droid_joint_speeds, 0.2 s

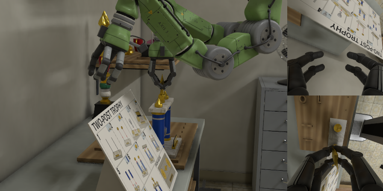R joints -44 -9 81 42 117 151 -28, 398 110 1013, 0 0 -100, -99 -15 0, 0, tips 19 -7 145, 18 3 144, -18 6 146, -18 -2 145. L joints 34 4 49 83 121 148 27, 508 471 1083, 35 19 -92, -49 87 -1, 54, tips 18 35 134, 18 -35 134, -18 -34 134, -18 35 134. Torso joints 772. Base. Camera 157 1586 1270, 20 -96 -19, -98 -20 0

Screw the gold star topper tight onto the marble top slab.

[0.00, 0.00, 0.00, 0.00, 0.00, 0.00, 0.00, 1.00, 0.000, 0.000, 0.000, 0.000, 0.000, 0.000, 0.000, 0.000, 0.000, 0.000, 0.000, 0.000, 0.00, 0.00, 0.00, 0.00, 0.00, 0.00, 0.00, 0.57, 0.000, 0.000, 0.000, 0.000, 0.000, 0.000, 0.000, 0.000, 0.000, 0.000, 0.000, 0.000, 0.000, 0.000, 0.000, 0.00]
